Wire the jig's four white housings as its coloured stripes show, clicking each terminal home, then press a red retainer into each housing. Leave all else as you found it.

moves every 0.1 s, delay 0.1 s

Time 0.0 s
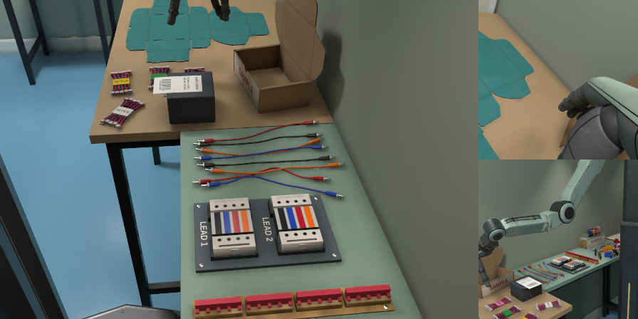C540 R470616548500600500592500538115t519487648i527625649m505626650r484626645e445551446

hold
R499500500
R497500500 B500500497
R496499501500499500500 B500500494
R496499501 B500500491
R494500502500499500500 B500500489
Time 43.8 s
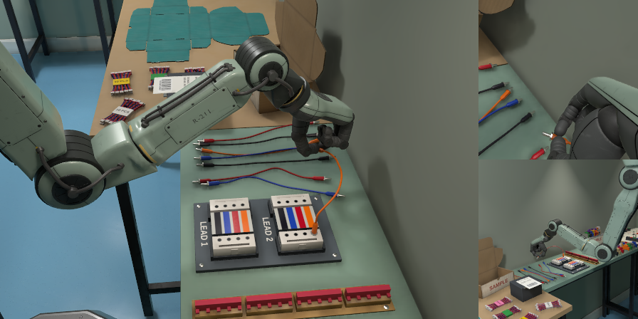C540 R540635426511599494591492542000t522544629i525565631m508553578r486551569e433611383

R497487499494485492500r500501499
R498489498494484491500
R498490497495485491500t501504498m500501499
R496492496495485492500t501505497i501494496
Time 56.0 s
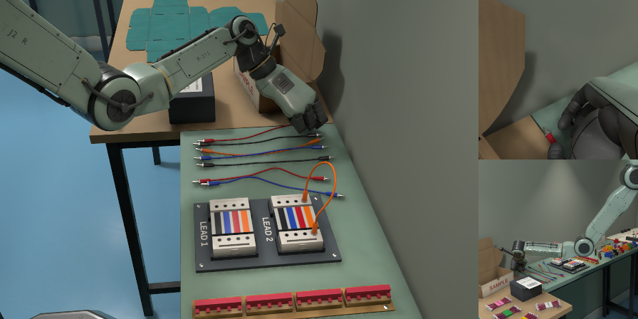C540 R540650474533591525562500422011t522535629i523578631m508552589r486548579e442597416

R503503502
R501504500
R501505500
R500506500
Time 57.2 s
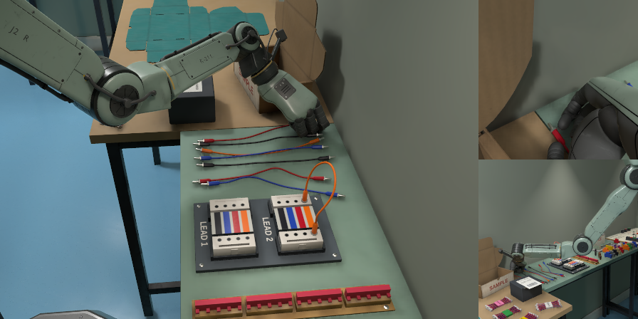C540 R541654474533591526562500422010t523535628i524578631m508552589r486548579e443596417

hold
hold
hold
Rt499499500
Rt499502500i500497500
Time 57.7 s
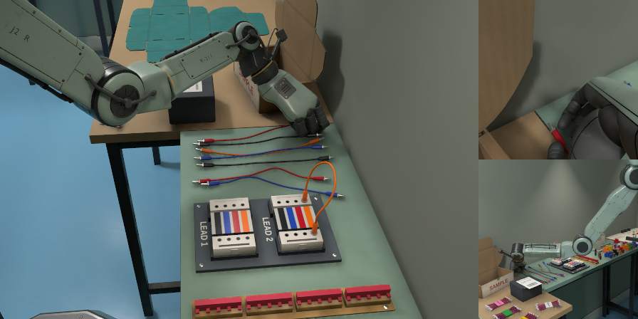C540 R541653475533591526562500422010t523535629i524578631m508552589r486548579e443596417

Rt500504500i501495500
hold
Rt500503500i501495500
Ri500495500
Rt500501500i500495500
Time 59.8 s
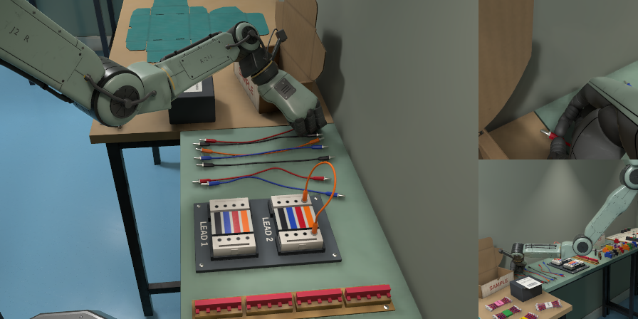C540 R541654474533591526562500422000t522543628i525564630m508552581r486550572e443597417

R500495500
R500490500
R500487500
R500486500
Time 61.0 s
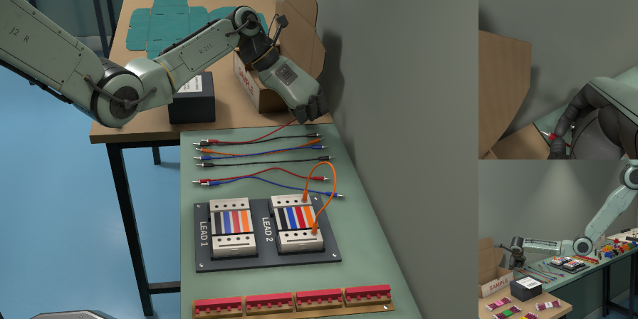C540 R541645474533591525562500422000t522543628i525564631m508552582r486550572e443597417

R495492500499497500500t501504498m500501498r500501499
R491486500498494500500t501505498i501496498m500501497r500501498
R487483500496492499500r500501497
R484480500495491499500m500500497
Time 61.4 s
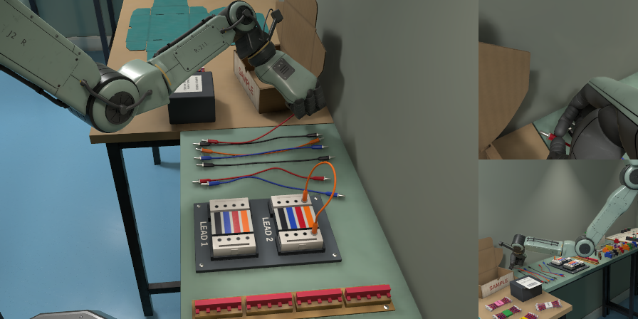C540 R538641474531592525567498426000t523543628i525564631m508553580r486551571e441598416

R481477500494489500500
R478474500494488499500t501506498i501495497m500501498r500501499
R474473499493486499500t501507497i501494497m500501498r500501499
R471472499493485499500i501493496
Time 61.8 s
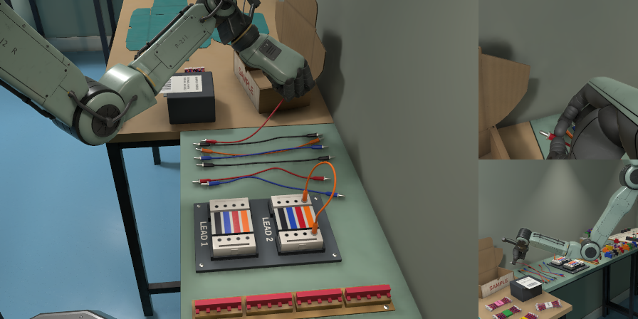C540 R527628474528594522581489442000t523543629i525564631m508554577r486552569e433604411

R469473500493485498500t501508496i501492496r500500499
R467475500492484498500t501509496i502491495
R466477499492484499500
R467478498492484498500
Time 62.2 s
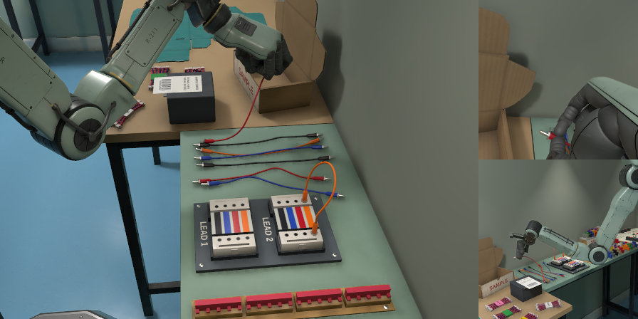C540 R514618474526595518591482462000t523543629i526564631m508554576r486552568e427607407

R468480498492484498500i500492495
R469481498492484498500
R472482497492484498500
R475483496492484498500
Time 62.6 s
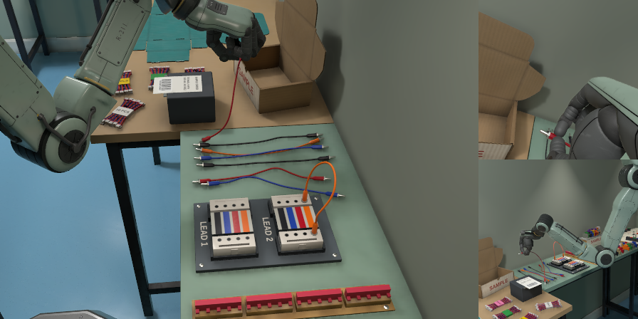C540 R498608472526596512596475491000t523543629i525564631m508554576r486552568e419611402

R479484496492484498500
R483484495493484498500
R487484494493485497500t501508496i502493496
R491485493492484497500
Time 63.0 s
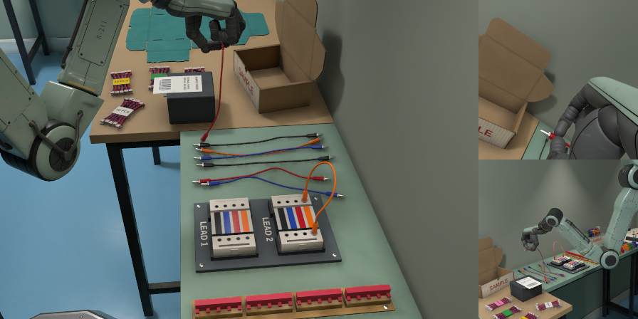C540 R491601470528596508595471515000t523543629i525564631m508554576r486552568e417612399

R495486491492484497500i501493496
R498486490492484497500t500507496i500494496
R500487489492484497500i501493496
R503489488492485496500t501509496
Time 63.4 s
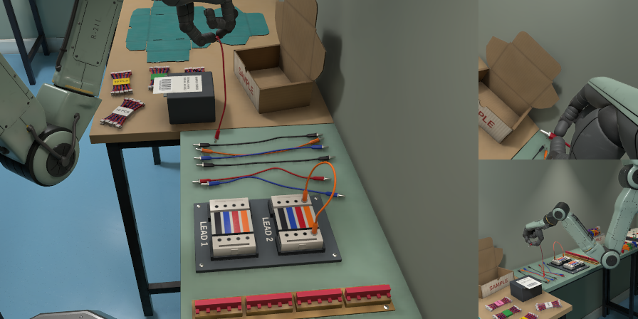C540 R489595465531595503586470542000t523543629i525564631m508554576r486552568e417612397

R505490487492485496500i501492495
R506491485493484496500i501492495
R508492483493484496500
R509494482492485496500
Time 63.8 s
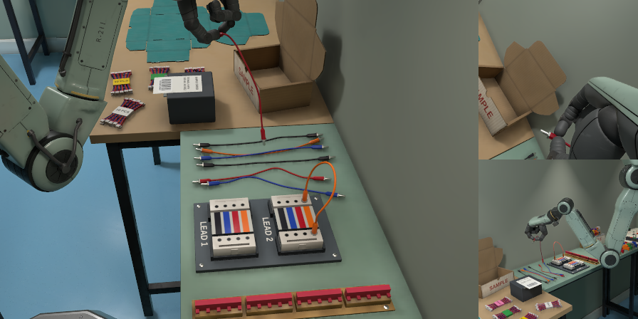C540 R492591459537593501571471565000t523544629i525564631m508554576r486552568e419613394

R510495481492485495500
R511496480492485495500
R511497479492485495500
R512498478492485495500
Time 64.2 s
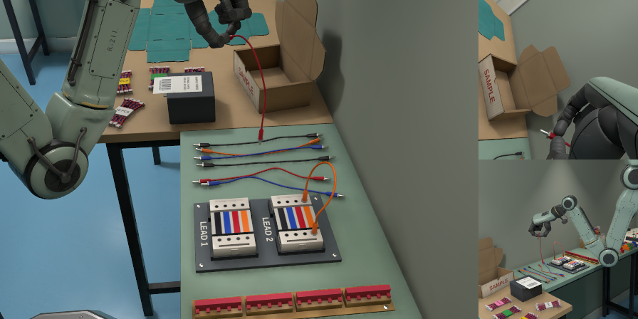C540 R497588450545590499551476582000t523544629i526564631m508554576r486552568e422613391

R512499478492485495500
R513499479493485494500
R512499479493485494500
R512500478492485495500
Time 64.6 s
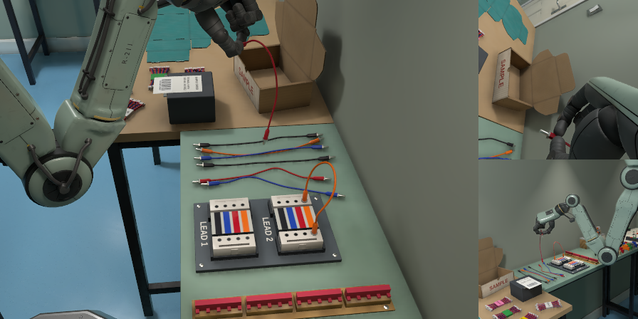C540 R502588441553585500528482594000t523544629i526564631m508554576r486552568e426613386

R512500479492485495500
R511500481493485494500
R509499484494487495500
R508499486495489496500
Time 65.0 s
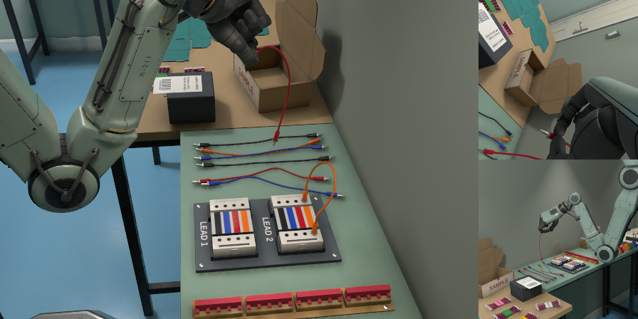C540 R508587432560580504504492600000t523544629i526564631m508554576r486552568e431612383

R507500488496491496500t501506497i500494497
R505500490496492497500t501504498i500496498
R503500493497494498500
R503500495498496498500
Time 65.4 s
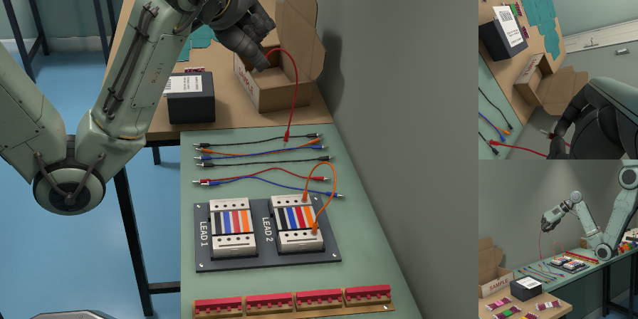C540 R511587427563577508489498599000t523544629i525564631m508554576r486552568e435611380

Rm500500501
hold
hold
hold
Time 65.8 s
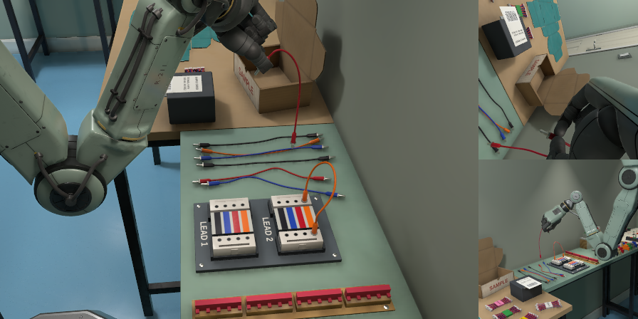C540 R511587426564576509487499599000t523544629i525564631m508554577r486552568e435611380

hold
R500499500500499500500
hold
hold
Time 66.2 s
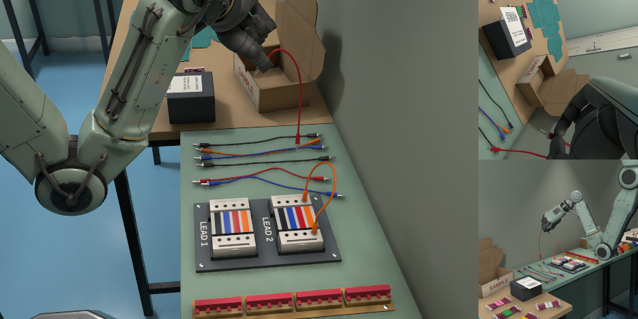C540 R511587427564576509486499599000t523544629i525564631m508554577r486552568e436611380

hold
hold
hold
hold
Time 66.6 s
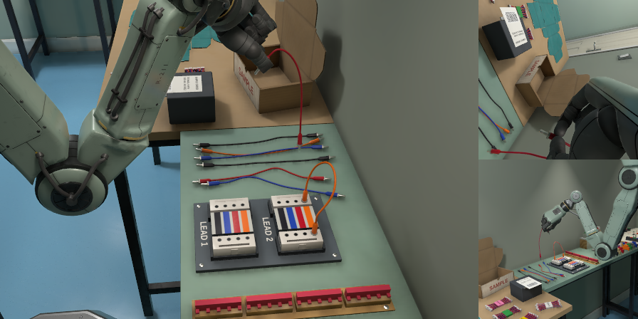C540 R511587426564576509486499599000t523544629i525564631m508554577r486552568e436611380

hold
hold
hold
hold
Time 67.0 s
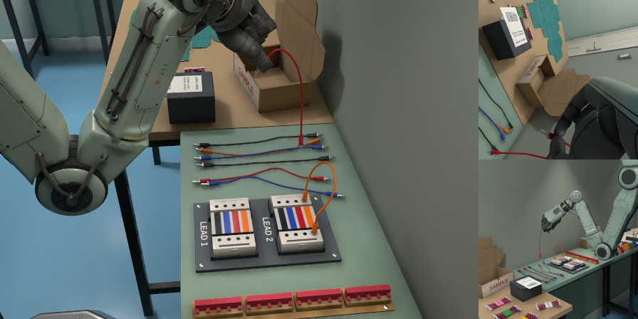C540 R511587426564576509486499599000t523544629i525564631m508554577r486552568e436611380

R500501500
R500502501
R500504502
R500506503
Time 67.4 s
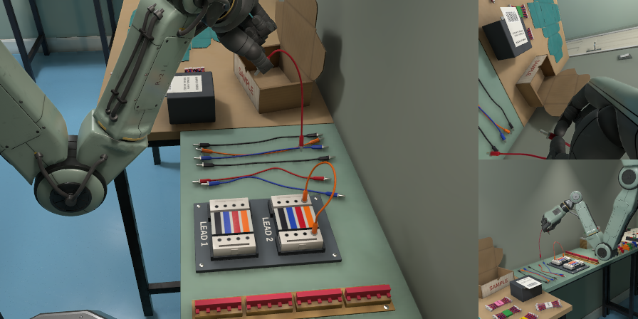C540 R511587427564576509486499599000t523544629i525564631m508554577r486552568e435611380

R500508504
R500511504
R500514503
R500516503
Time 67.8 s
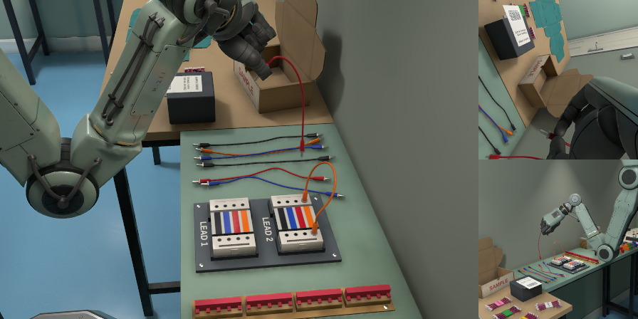C540 R511592428564577509486499599000t523544629i525564631m508554577r486552568e432612380

R500518503
R500520502
R499519501
R493519498500500499500
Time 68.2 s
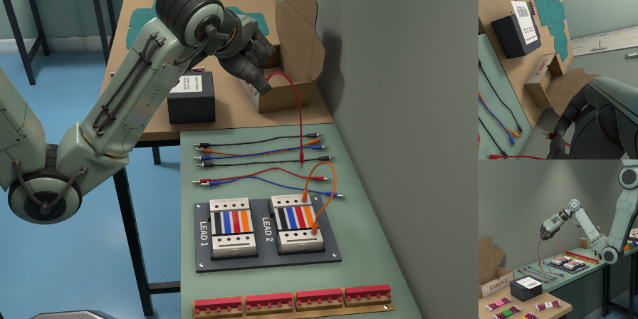C540 R511600429564577509486500599000t523544629i525564631m508554577r486552568e426614378

R487520493500500498500
R479522483500499497500
R474523474499498497500
R473521468499498497500
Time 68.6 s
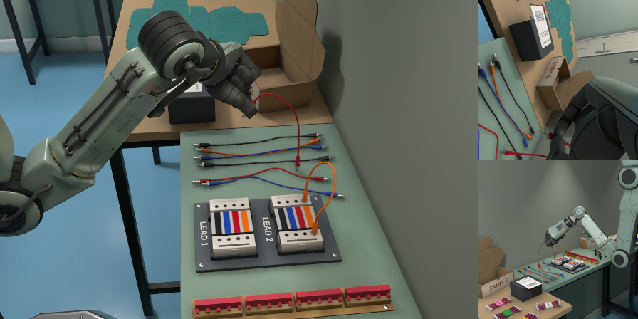C540 R504610424566575510485500599000t523544629i525564631m508554577r486552568e412616374

R477519464499498497500t501505497
R490519460499499497500t501506497i501495497m500500499
R505520459499500495500i501494496
R519519462499500494500t501507496i501493496
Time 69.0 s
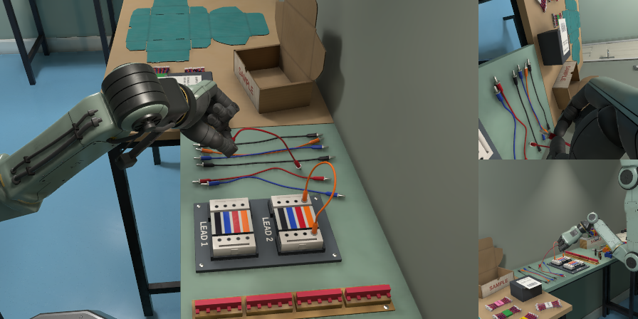C540 R498619405571570511483502598000t523544629i525564631m508554576r486552568e391616372

R528517465499501494500t501508495i501492495
R534515468499502494500t501509495
R536515471499502494500
R536515473499502494500
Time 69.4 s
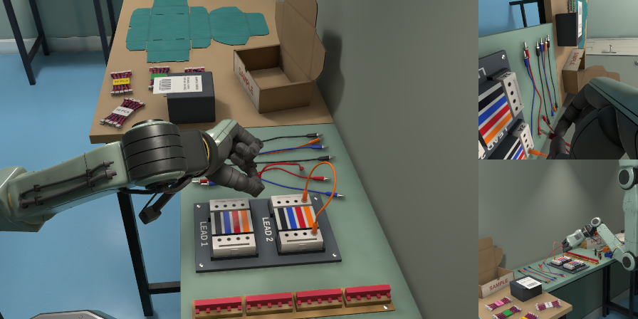C540 R513626391577563510484504599000t523543629i525564631m508554576r486552568e398617372

R534516476500502495500
R531515482500501495500
R526513488499501496500
R518510493499501498500
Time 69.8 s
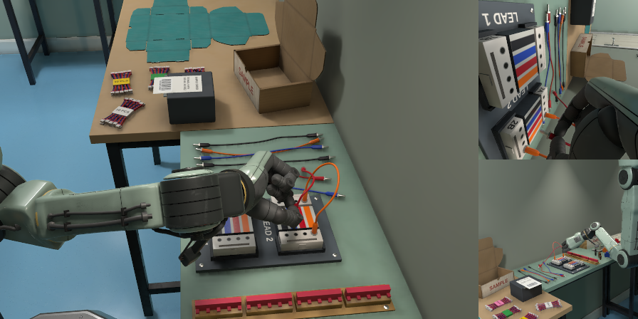C540 R527633382582557509486505599000t523543629i525564631m508554576r486552568e407617370

R511507497
R505504499500500499500t501508496i501493496
Rt501505498i501496498
Rt501504498
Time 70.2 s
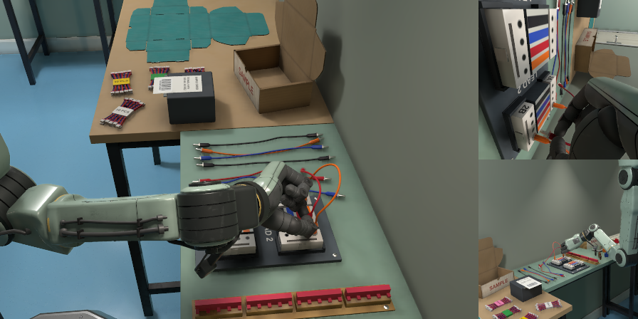C540 R530635382582556509486505599000t523543629i525564631m508554576r486552568e409617370

hold
R500500500500501499500m500500501
R500501500501504495500
R500503501503507491500
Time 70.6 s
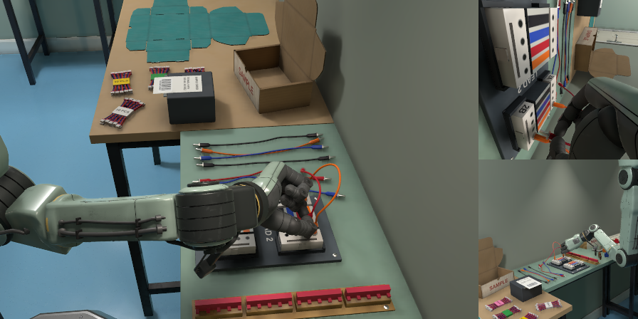C540 R530635381584554508488505599000t523543629i525564631m508554576r486552568e409617370

R500504502503509489500
R499504501502508490500
R499504500501505493500t501506497i501495497
R500505500t501505498i501496498m500500499
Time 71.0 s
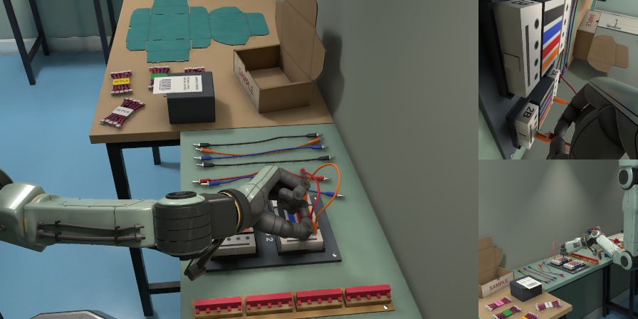C540 R530636381591541499500502600000t523543629i525564631m508554577r486552568e397617373

R500505500t500504498
R500504500i500496498
R499503500m500500501
R498503500t501504498
